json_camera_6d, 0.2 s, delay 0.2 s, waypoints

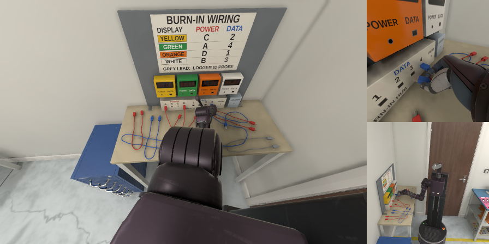R 150 -82 774, -19 -2 98, 95 -24 18, 5, tips 12 27 104, 13 51 105, 5 37 54, -8 36 48, -18 35 44. Base. Head -78 52. Camera 605, 0 -61 -79
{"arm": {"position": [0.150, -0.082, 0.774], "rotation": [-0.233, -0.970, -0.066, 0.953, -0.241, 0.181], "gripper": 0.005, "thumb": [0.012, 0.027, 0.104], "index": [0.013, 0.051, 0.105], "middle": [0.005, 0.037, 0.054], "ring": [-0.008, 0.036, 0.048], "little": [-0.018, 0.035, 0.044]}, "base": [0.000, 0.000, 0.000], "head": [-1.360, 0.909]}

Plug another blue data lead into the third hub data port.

{"arm": {"position": [0.150, -0.084, 0.775], "rotation": [-0.124, -0.992, -0.031, 0.989, -0.126, 0.080], "gripper": 0.000, "thumb": [0.013, 0.035, 0.102], "index": [0.014, 0.043, 0.103], "middle": [0.005, 0.037, 0.054], "ring": [-0.008, 0.036, 0.049], "little": [-0.018, 0.035, 0.043]}, "base": [0.000, 0.000, 0.001], "head": [-1.360, 0.909]}
